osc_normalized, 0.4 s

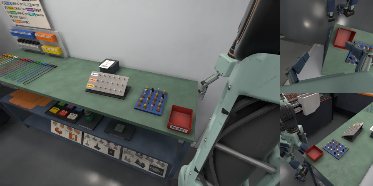R 348 -257 193, 0 0 -100, 0 100 0, 138. Base. Camera 3 123 562, 74 -11 -66, -15 -99 0

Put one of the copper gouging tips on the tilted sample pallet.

[0.144, 0.243, -0.074, 0.009, -0.029, 0.052, -0.27, 0.000, 0.000, 0.000]
